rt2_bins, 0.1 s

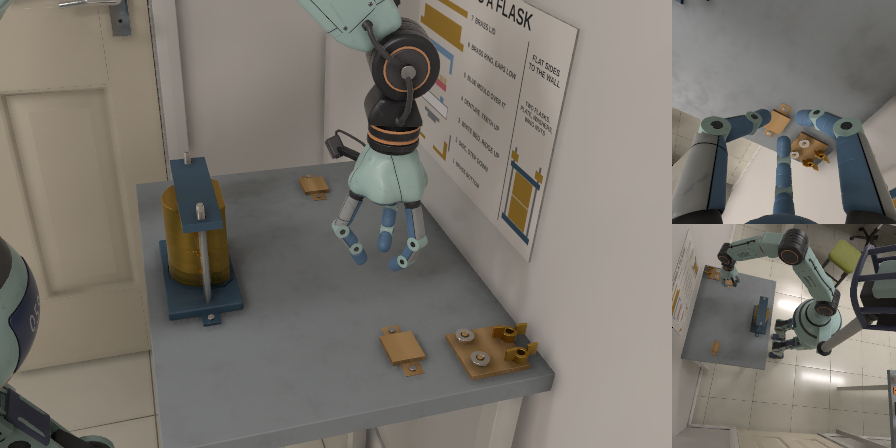R 508 -104 112, -3 0 -100, 100 1 -3, 32, tips 0 -25 146, 20 12 145, -21 12 146. Base. Camera 245 -788 605, 24 82 -53, 96 -27 3

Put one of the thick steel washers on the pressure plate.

0 143 116 121 127 127 128 186 128 128 128 128 128 128 128 128 128 128 128 128
